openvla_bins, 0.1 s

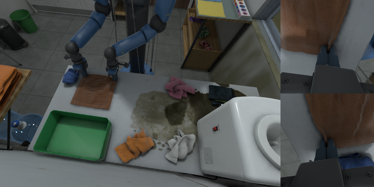R -400 -139 931, -4 53 84, -15 83 -53, 6. L -178 -107 921, -4 53 85, 15 -83 53, 5. Base. Camera 1540, 2 -46 -89

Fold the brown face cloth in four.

128 127 123 127 127 128 1 128 128 122 128 128 128 0 128 128 128
